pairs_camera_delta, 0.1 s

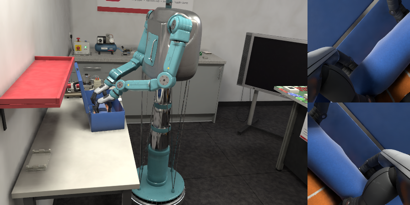R -370 6 1809, -12 93 34, -89 5 -45, 42, tips 16 16 124, 21 74 126, 4 73 125. L -319 69 1665, -14 92 36, 98 6 21, 40, tips 15 -15 125, 22 -71 126, 4 -69 125. Base. Camera 768, 6 -93 -37

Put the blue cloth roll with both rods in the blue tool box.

R: position x=+0 y=+2 z=+1 rotation rx=+0.0 ry=-0.1 rz=+0.0 grip=-15 thumb thumb_x=+1 thumb_y=+23 thumb_z=-5 index index_x=-1 index_y=-15 index_z=-3 middle middle_x=+1 middle_y=-8 middle_z=-2 | L: position x=+0 y=+1 z=+0 rotation rx=+0.2 ry=+0.2 rz=-0.4 grip=-15 thumb thumb_x=+1 thumb_y=-21 thumb_z=-3 index index_x=-1 index_y=+13 index_z=-3 middle middle_x=+0 middle_y=+7 middle_z=-2 | base forward=+0 left=+0 turn_left=+0.0
